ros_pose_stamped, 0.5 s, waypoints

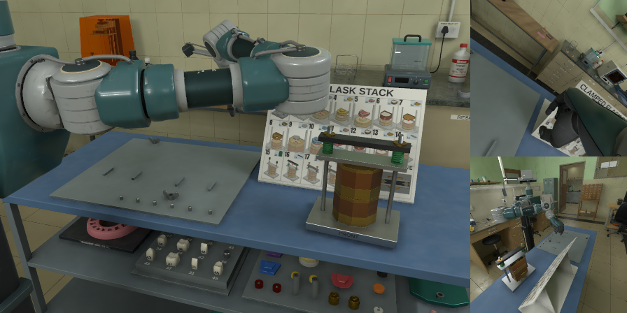R 530 -259 1069, -1 -1 -100, 100 -6 -1, 13, tips 15 27 124, 16 66 125, 6 43 74, -10 40 65, -22 39 59. Base. Camera -450 -585 1397, 86 29 -41, 31 -95 -2
pose: {position: {x: 0.5304, y: -0.2591, z: 1.0687}, orientation: {x: -0.728, y: -0.686, z: 0.007, w: 0.000}}
gripper: {position: 0.0131}
thumb: {thumb_x: 0.0154, thumb_y: 0.0268, thumb_z: 0.1237}
index: {index_x: 0.0159, index_y: 0.0665, index_z: 0.1250}
middle: {middle_x: 0.0064, middle_y: 0.0433, middle_z: 0.0737}
ring: {ring_x: -0.0099, ring_y: 0.0404, ring_z: 0.0654}
little: {little_x: -0.0215, little_y: 0.0389, little_z: 0.0589}
base: {forward: 0.0000, left: 0.0000, turn_left: 0.000}

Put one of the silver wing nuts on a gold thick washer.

pose: {position: {x: 0.6160, y: -0.0870, z: 1.0016}, orientation: {x: -0.718, y: -0.696, z: 0.005, w: -0.003}}
gripper: {position: 0.0184}
thumb: {thumb_x: 0.0146, thumb_y: 0.0229, thumb_z: 0.1242}
index: {index_x: 0.0150, index_y: 0.0699, index_z: 0.1255}
middle: {middle_x: 0.0064, middle_y: 0.0434, middle_z: 0.0739}
ring: {ring_x: -0.0099, ring_y: 0.0401, ring_z: 0.0660}
little: {little_x: -0.0214, little_y: 0.0393, little_z: 0.0597}
